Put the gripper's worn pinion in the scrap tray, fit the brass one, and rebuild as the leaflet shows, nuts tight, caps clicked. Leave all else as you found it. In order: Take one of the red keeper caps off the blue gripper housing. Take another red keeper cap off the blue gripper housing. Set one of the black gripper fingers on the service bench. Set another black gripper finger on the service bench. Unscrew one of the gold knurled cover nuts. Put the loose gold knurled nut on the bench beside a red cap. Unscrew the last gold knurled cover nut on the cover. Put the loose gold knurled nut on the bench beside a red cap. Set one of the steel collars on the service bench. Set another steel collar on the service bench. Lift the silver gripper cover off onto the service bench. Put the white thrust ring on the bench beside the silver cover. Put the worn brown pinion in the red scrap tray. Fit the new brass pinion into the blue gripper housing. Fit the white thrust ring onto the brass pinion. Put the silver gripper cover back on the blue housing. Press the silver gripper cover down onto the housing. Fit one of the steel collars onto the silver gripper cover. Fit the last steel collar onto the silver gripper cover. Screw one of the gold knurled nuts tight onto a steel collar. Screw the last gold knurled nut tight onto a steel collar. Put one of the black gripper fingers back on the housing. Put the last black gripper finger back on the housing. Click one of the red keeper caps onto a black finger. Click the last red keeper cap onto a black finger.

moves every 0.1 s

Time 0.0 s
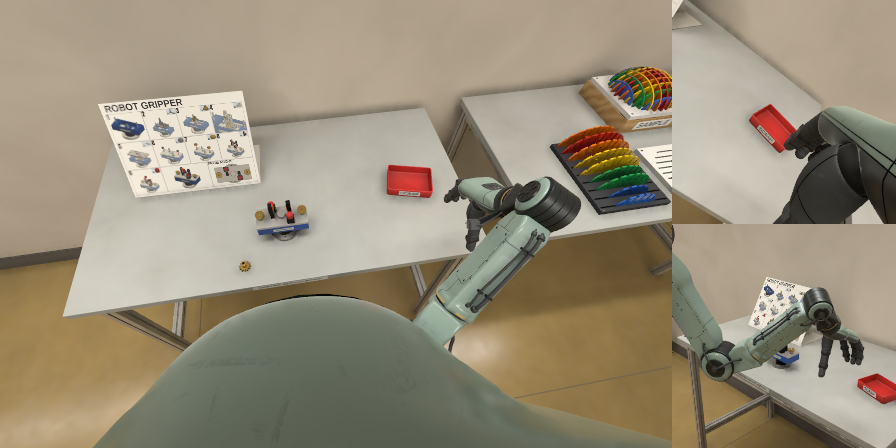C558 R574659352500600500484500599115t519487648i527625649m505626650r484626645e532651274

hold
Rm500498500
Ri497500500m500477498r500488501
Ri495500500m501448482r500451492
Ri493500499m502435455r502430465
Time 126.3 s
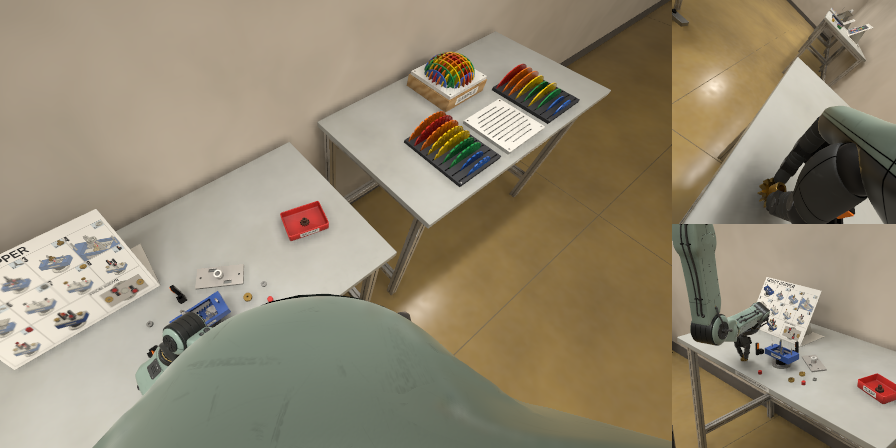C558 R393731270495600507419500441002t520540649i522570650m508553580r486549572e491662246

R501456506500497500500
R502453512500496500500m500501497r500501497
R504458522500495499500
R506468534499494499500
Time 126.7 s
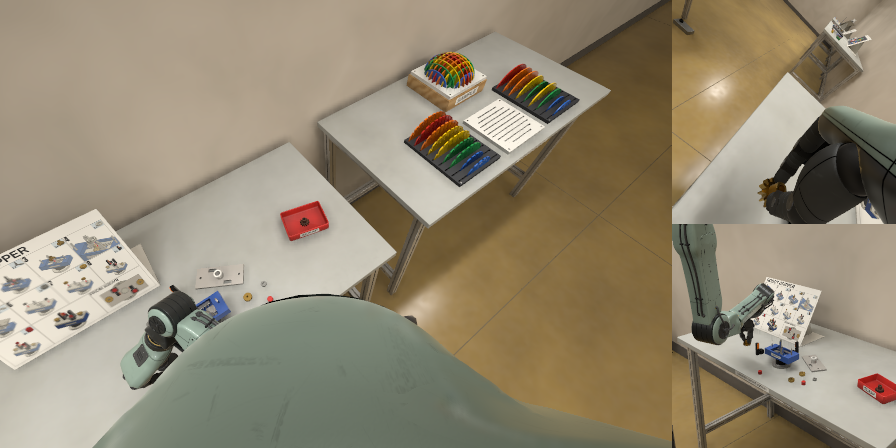C558 R394712276494600508423500437002t520540649i522570650m508553577r486550568e489662248

R508480544499494499500t501510497m500501499r500501499
R509491550500494499500
R510499551500494499500
R510501552500495499500
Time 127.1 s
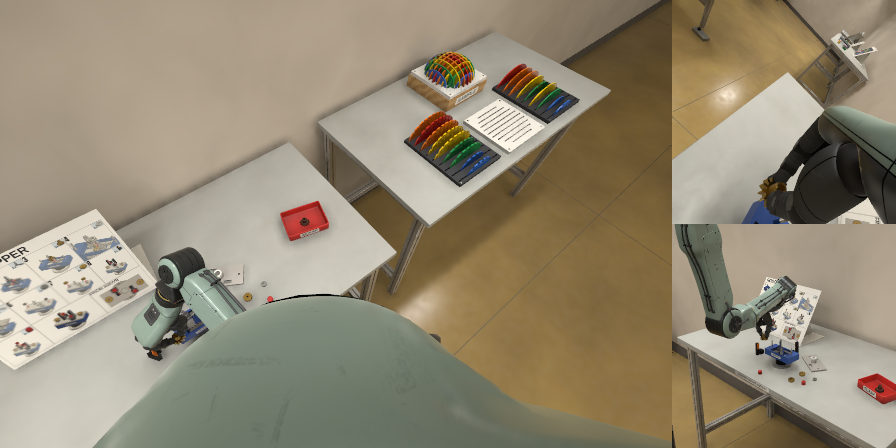C558 R398706296493600506429499430002t520541649i522570650m508554576r486551567e481659259

R509508545501496499500
R506518534
R504523520
R502520508
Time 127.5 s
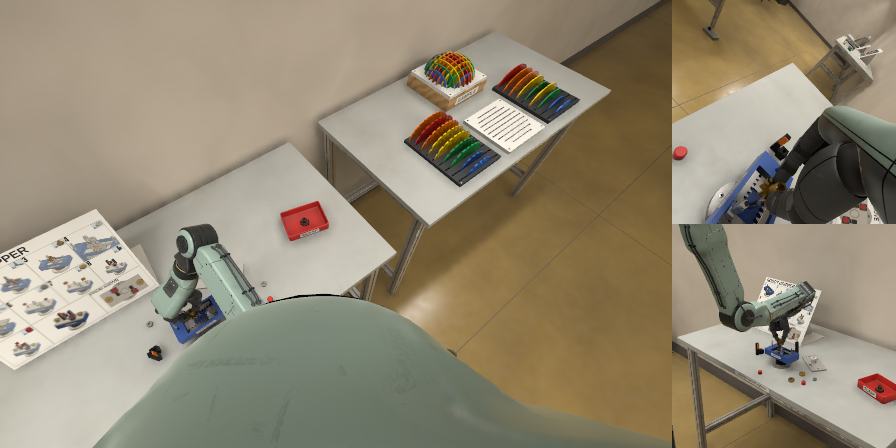C558 R401713312494600506431500427002t520541649i522570650m508554576r486551567e476656268

R500513501
R500505499
R500501499500500500500
hold
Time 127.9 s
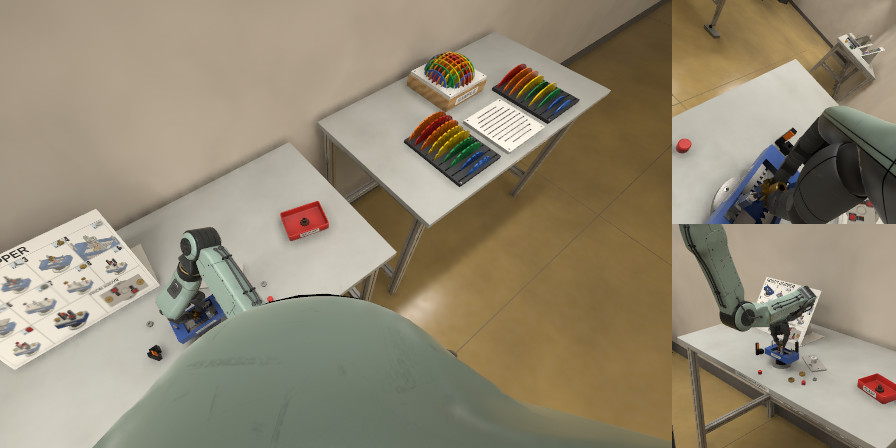C558 R400717312494600506431500427002t520541649i522570650m508554576r486551567e476656268

hold
R501501500500500501500t502509498i500491498
R502502501500500502500
R502503501500501502500
R501504500
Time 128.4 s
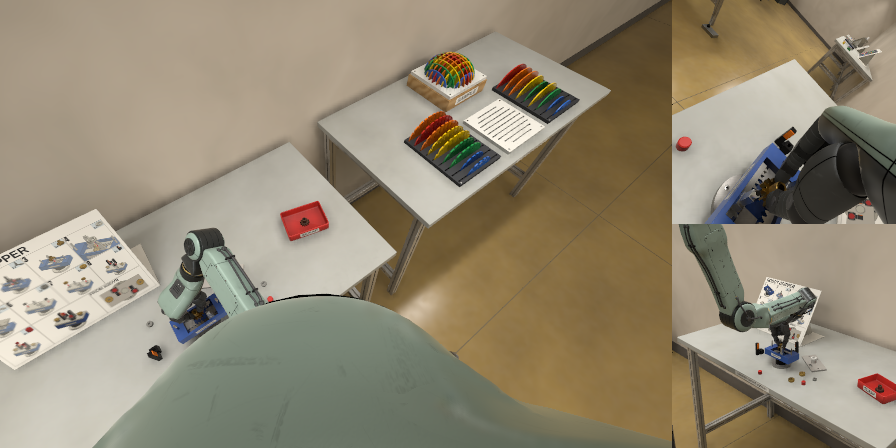C558 R401718313492599506431499428002t521541649i521571651m508554576r486551567e477656268

R501505500500500501500
R500505500
R500505500
R500504500
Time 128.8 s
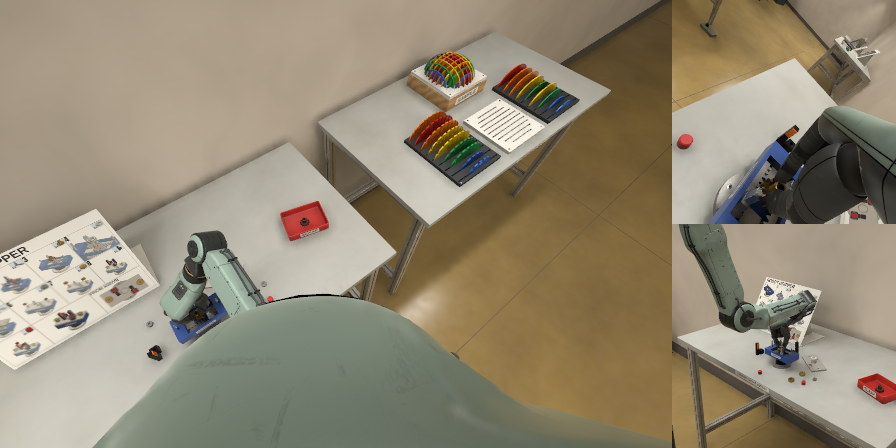C558 R401720312491599506431498428002t521541649i521571651m508554576r486551567e477657268

R500504500
R500505500
R500505500
R500505500
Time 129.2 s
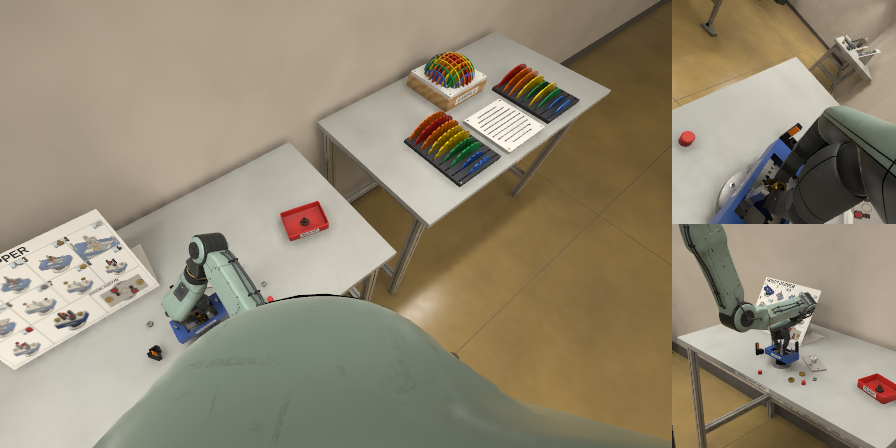C558 R401722312491599506431498428002t521541649i521571651m508554576r486551567e477656268

R500505500
R500500500
hold
hold
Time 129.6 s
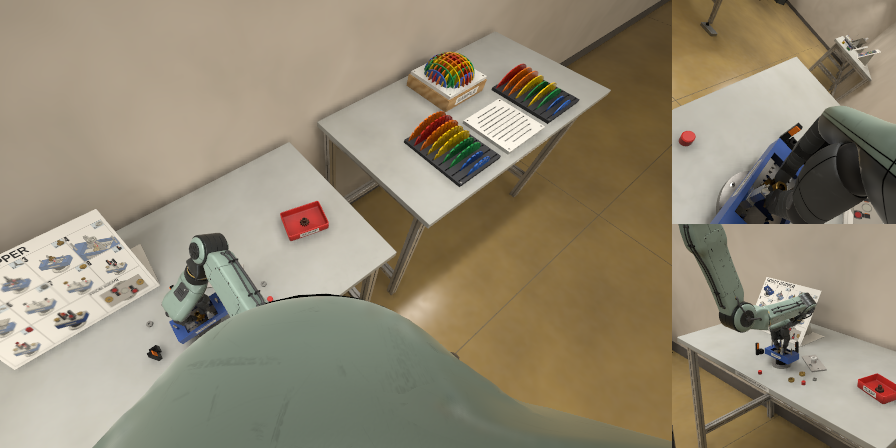C558 R401722312491599506431498428002t521541649i521570651m508554576r486551567e477656268

hold
hold
hold
Rt500509497
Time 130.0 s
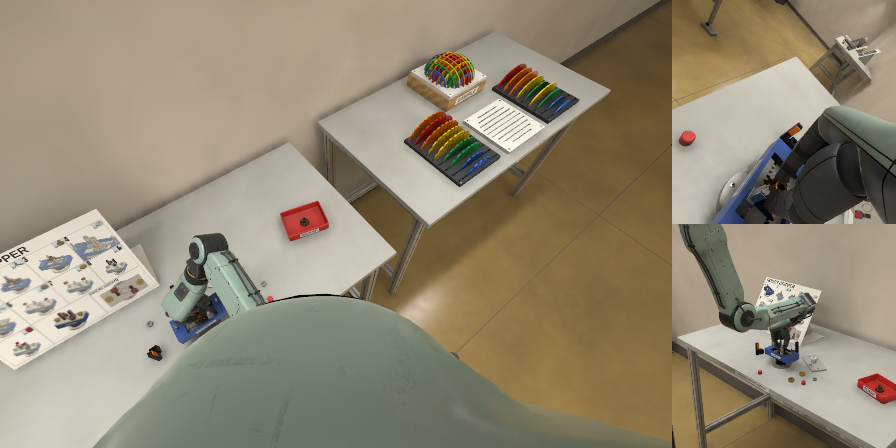C558 R401722312491599506431498428002t521541649i521570651m508554576r486551567e477656268

R499499501500498498500
R499499501499496496500
R499499500499495496500
R499499500499495496500
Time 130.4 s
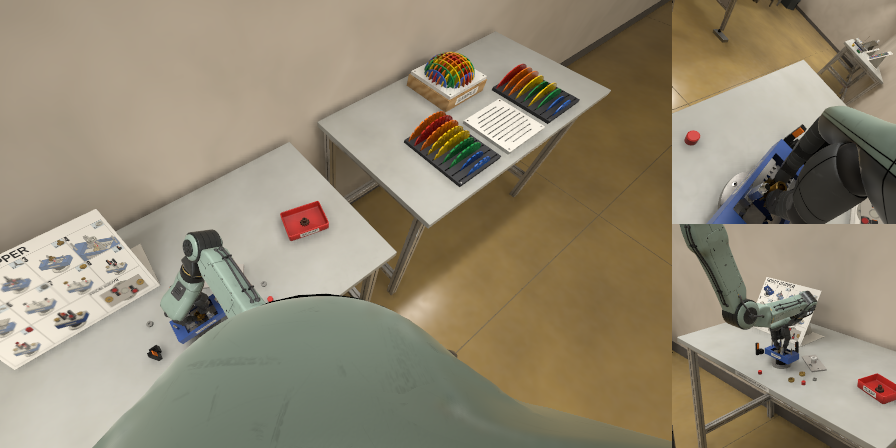C558 R401722312496600505435501424002t521541648i521571651m508554576r486551567e475655270

R500501500
R500504500t499508498i502490497
R500505500
R500505500
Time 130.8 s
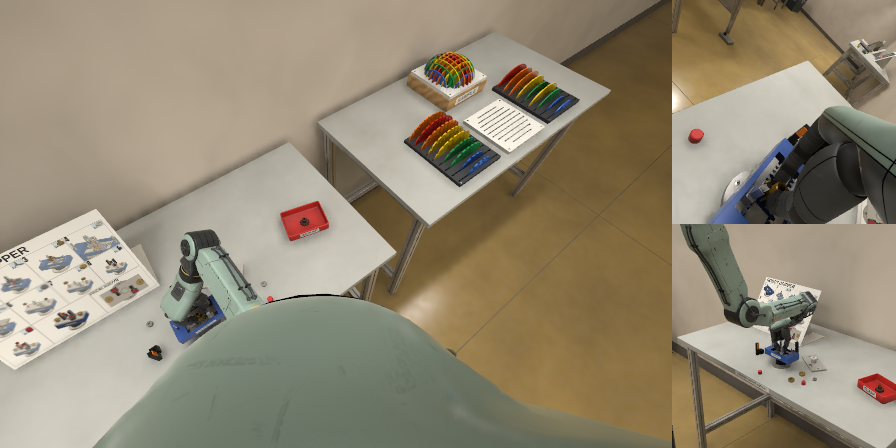C558 R401724312497600504436501423002t520541649i522570651m508554576r486551567e473654272

hold
hold
hold
Rt501507498i501492497
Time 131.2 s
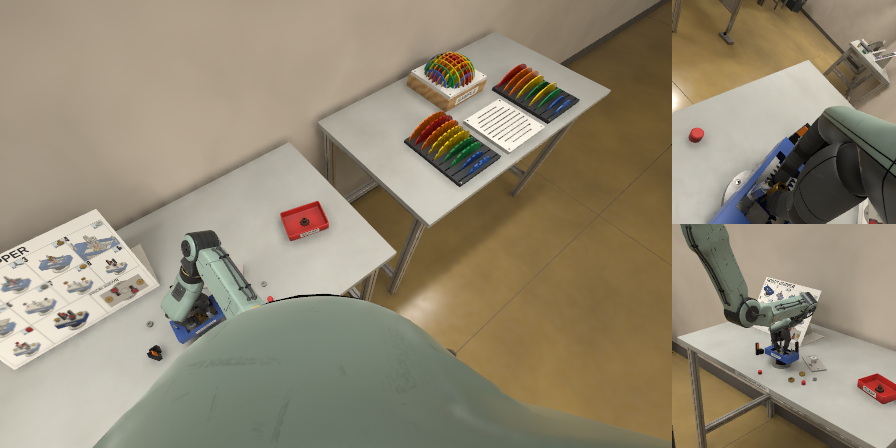C558 R401724312497600504436501423002t519541649i522570651m508554576r486551567e473654272

R500500500500499500500t500503499i500497499
Rt500499500i500501500
hold
Rt500499500i500501500
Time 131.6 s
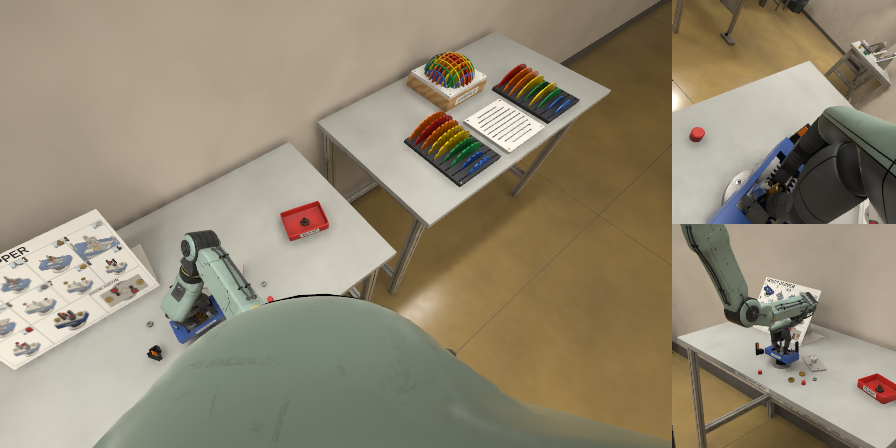C558 R401724312497600504437501422005t519539649i522571651m508554576r486551567e473654272

R500498500i500501500
R500493500t500498500i500503500
R500487500500501500500t500494500i499507500m500500502r500499503
R500477500t500492500i498509500m500498508r500499506
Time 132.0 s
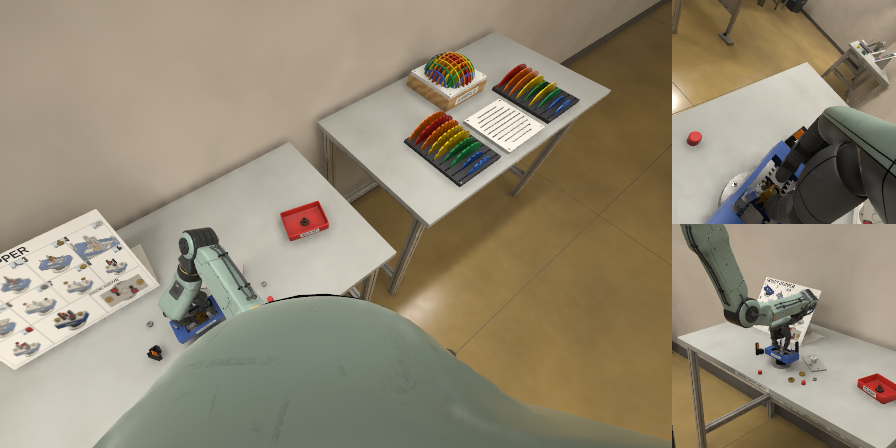C558 R401720312497600504436501423011t519535649i521576651m508554577r486551569e473654272

R501470503t500495500m500499505r500499506
R501472519500503500500i499503500m500499508r500499507
R500480536501506501500i500500499m500500506r500499506
R500489547501509502500m500500506r500499505
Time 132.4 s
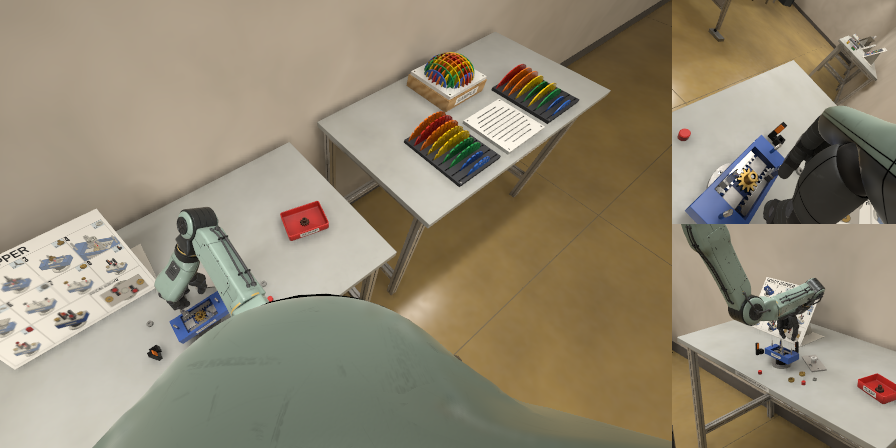C558 R401709323496600506432501427016t519532649i520581650m508552587r486549578e472653276

R501497551501511502500r500499503
R501502551502511502500m500500502
R501506549503511502500
R501517542503511502500
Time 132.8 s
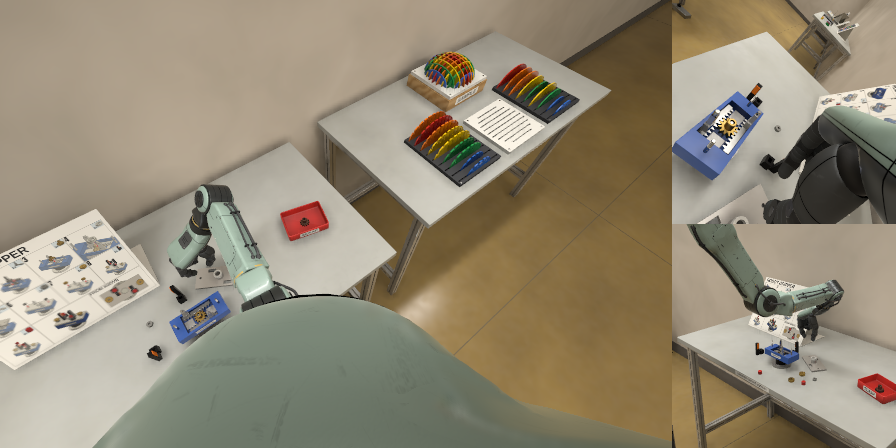C558 R401711345494599508420500440016t519532649i520580650m508552589r486548580e470646288

R500528533503510502500
R500530520503507502500
R500525508502504501500
R501515501502502501500
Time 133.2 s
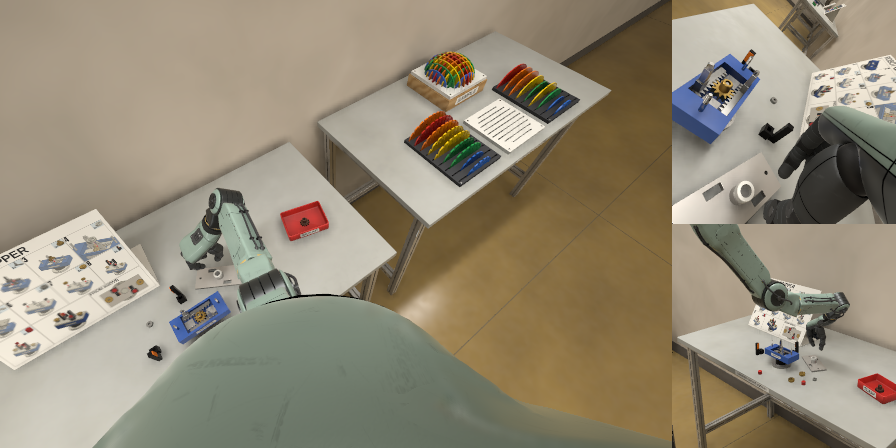C558 R401723353493599511415500447016t519532649i520580650m508552589r486548580e469642295

hold
hold
hold
hold
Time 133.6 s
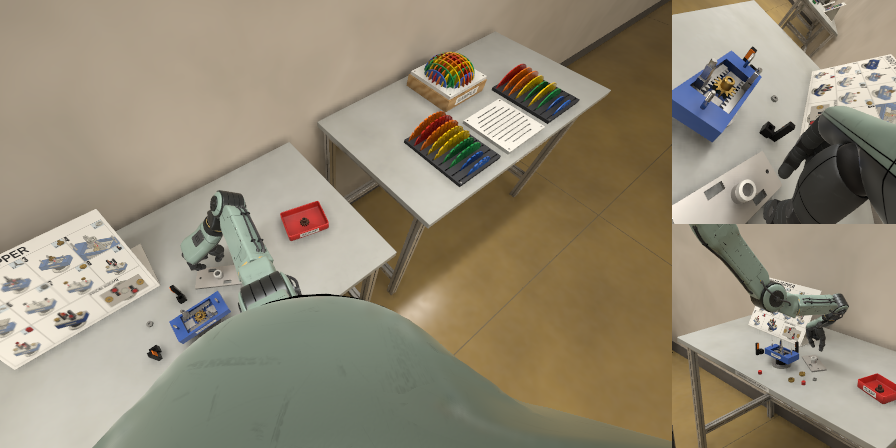C558 R401723353492599512415500448016t519532649i520580650m508552589r486548580e469643294

hold
R502507495
R505515490
R506521490
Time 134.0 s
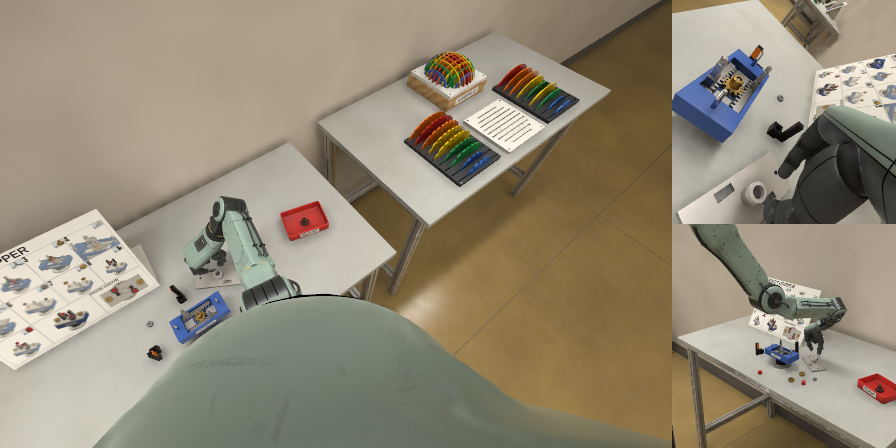C558 R402728350492599512415500448016t519532649i520580650m508552589r486548580e470644293

R504523494
R502519497
R500512499
R500505500
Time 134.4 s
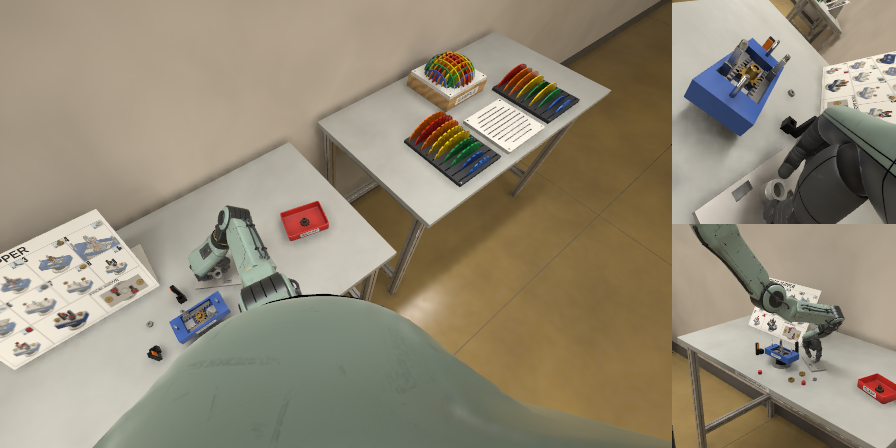C558 R403735349493599512415500448016t519532649i520580650m508552589r486548580e469643294

R500501500
hold
hold
Rt500503500
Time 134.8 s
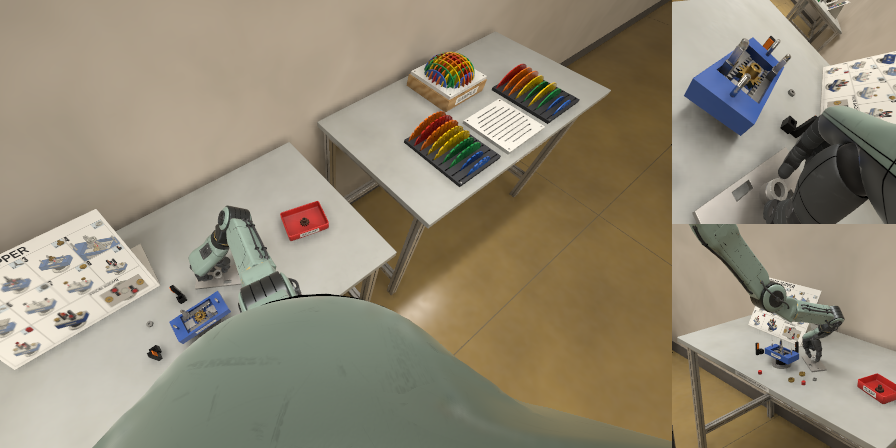C558 R403735349492599512415500448016t519532649i520580650m508552589r486548580e469643294

Rt500506500i500496500
hold
Rt500505500i500496500
Rt500501500i500499500
Rt501505499i501496499m500500499r500500498
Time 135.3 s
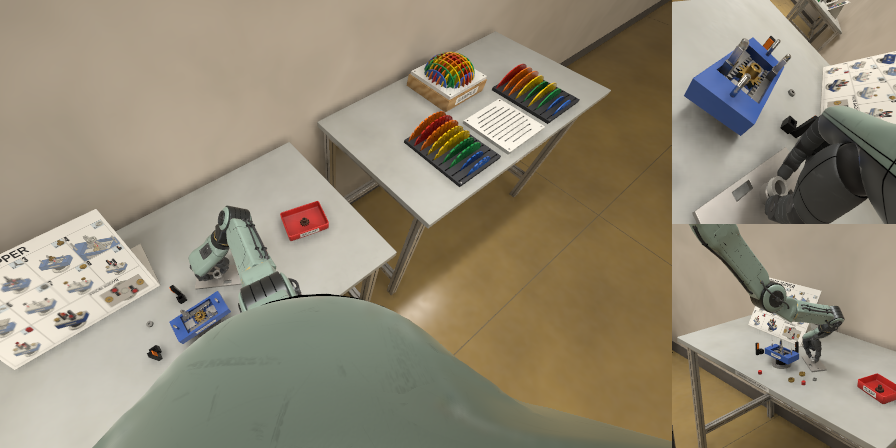C558 R403735349492599512415500448010t519536649i520578650m508552589r486548580e469643294

Rt501505498i501495499m500500496r500500496
Rt501506498i501494499
R500499500m500500496r500500496
R500491500t500505499m500500496r500500497
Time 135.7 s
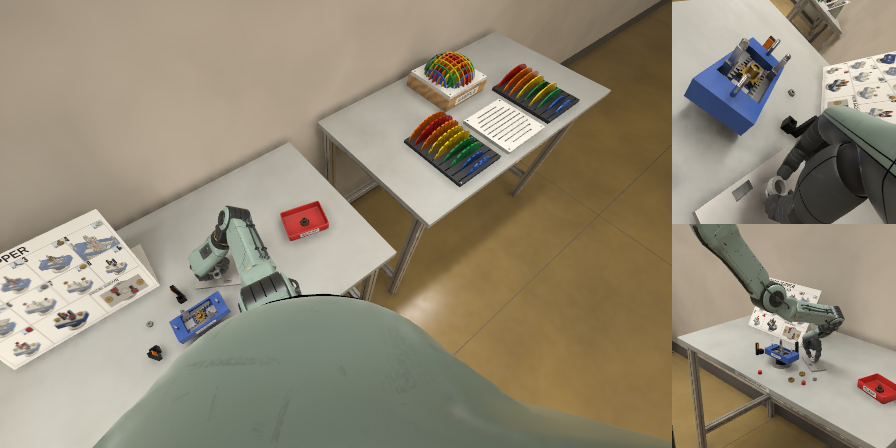C558 R403735349492599512415500448009t520537648i521578650m508553585r487548575e469643294

R500481500m500500496r500501497
R500470498500499500500m500500497r500501498
R500462495500498500500
R499458487500495500500
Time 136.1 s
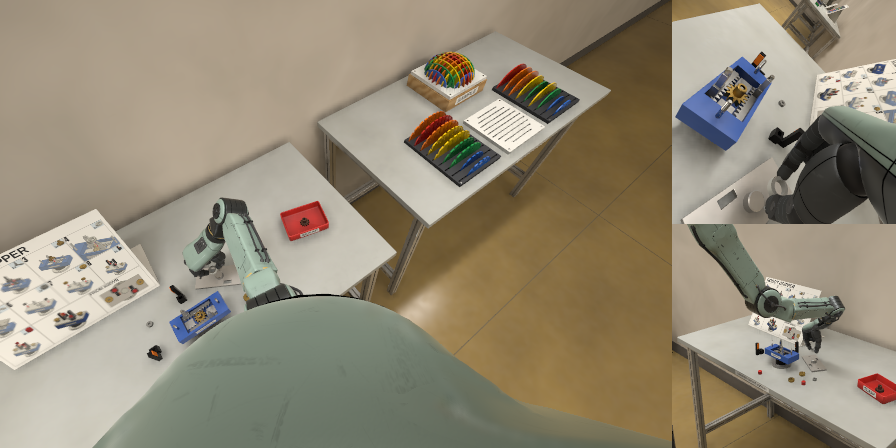C558 R403722348492599512416500446009t519537649i521577650m508553581r486549572e472647289

R498460477499492499500m500500499r500501499
R497471465499491499500
R496484454499490500500
R496495447499490500500
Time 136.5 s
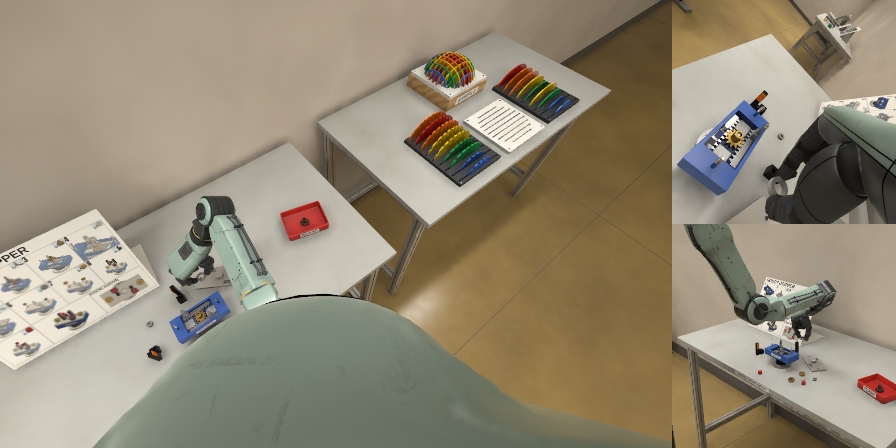C558 R402709333491599511423500436009t519537649i521577650m508553580r486550571e474652278

R496500446499490500500
R496511455499493500500
R497523468499496500500
R499526482
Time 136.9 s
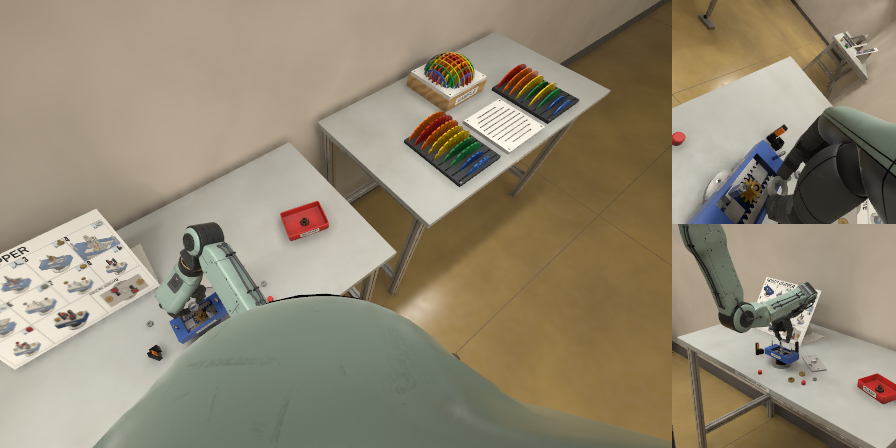C558 R401714314490599510430500428009t519537649i521577650m508553580r486550571e478657267

R500522494
R500513499
hold
R500500499
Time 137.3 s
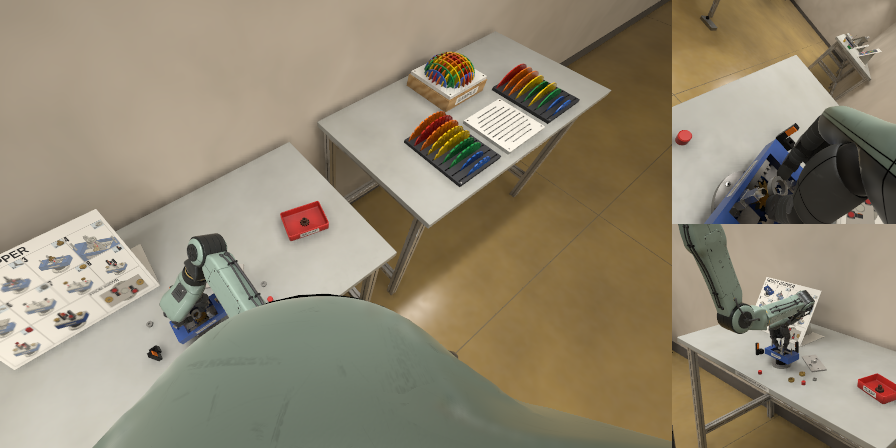C558 R401720312490599510431500428009t519537649i521577650m508553580r486550571e478657266

R500500499
hold
R500501501500499501500
R501503502
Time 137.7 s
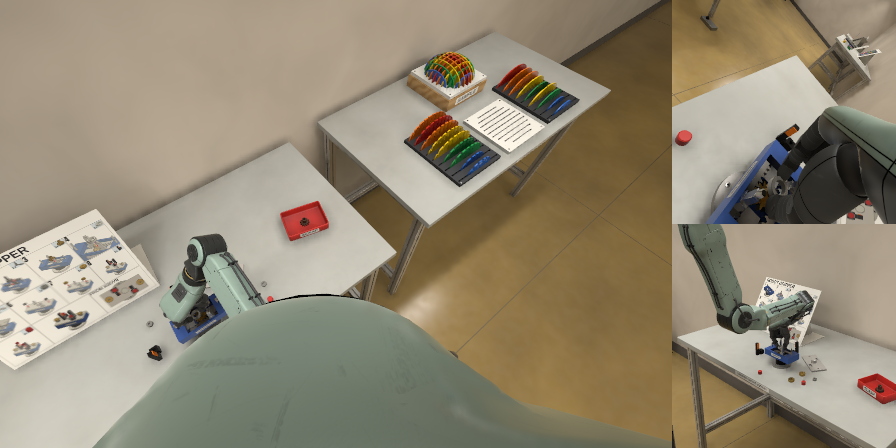C558 R401720312489599510431499427009t519537649i521577650m508553580r486550571e478657266

R502504502500500501500
R501504501
R501505500
R500505500
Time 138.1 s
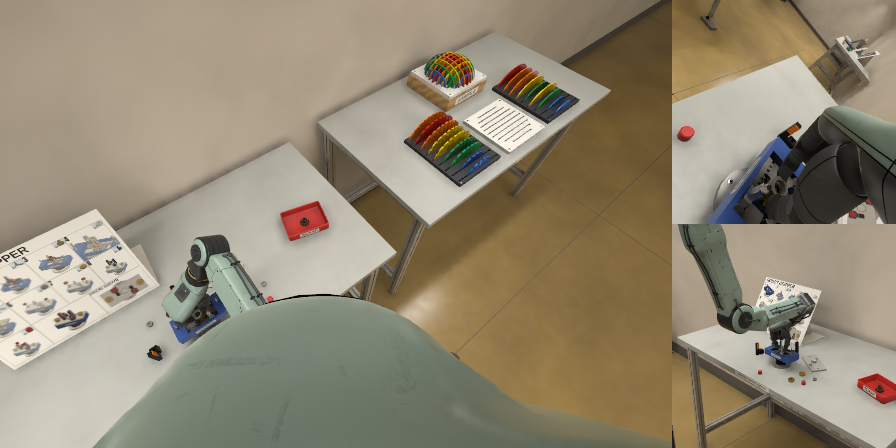C558 R401722313488599509431499427009t519537649i521577650m508553580r486550571e479657267

R500505500
R500505500
R500505500
R500505500
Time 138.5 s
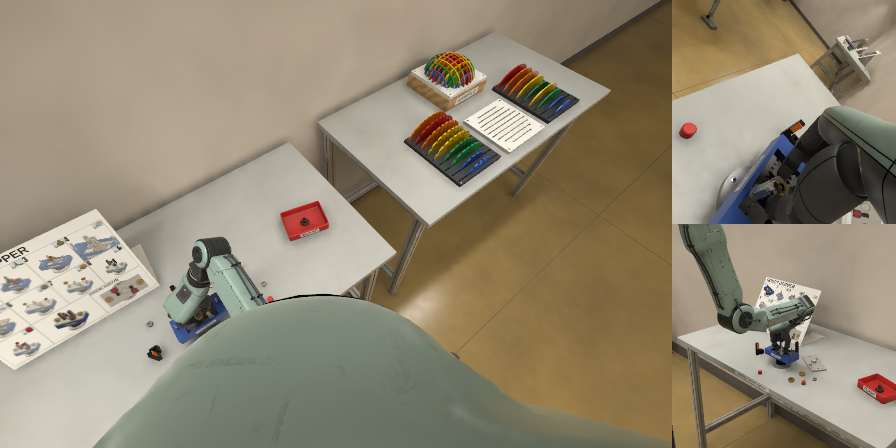C558 R401725313488599510431499427009t519537649i521577650m508553580r486550571e478657267

R500504500
hold
hold
Rt501503499i500496499
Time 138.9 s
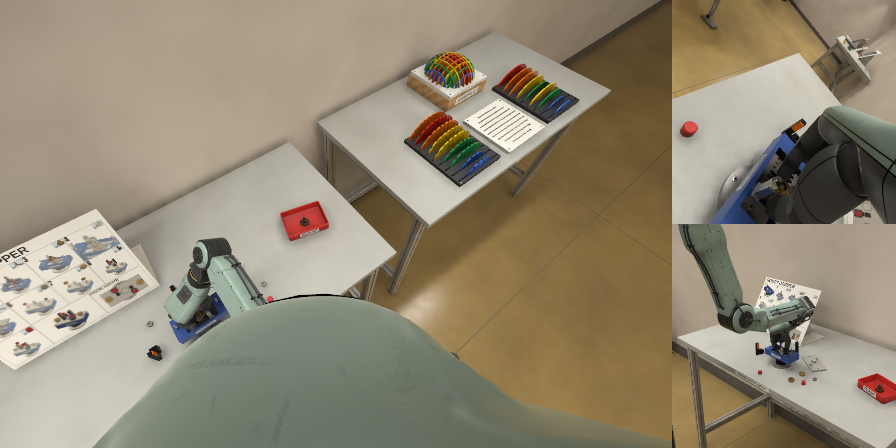C558 R401725313488599509431499427009t519537649i521577650m508553580r486550571e478657267

Rt500501500i500499500
Rt500499500i500501500
hold
R500500500t500499500i500501500
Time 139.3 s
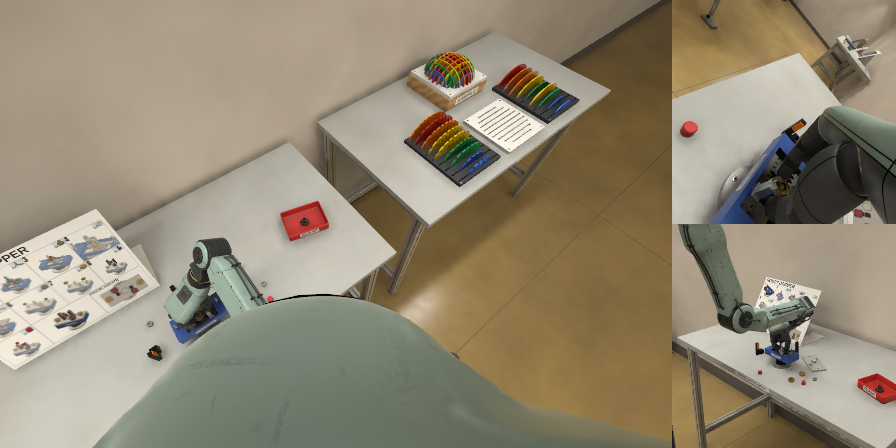C558 R401725313488599510431499427011t519536649i521578650m508553580r486550571e478657267

R500499500t500499500i500501500
R500494500t500497500i499504500
R500487500t500497500
R501477500t500497500i499501500m500500503r500499502
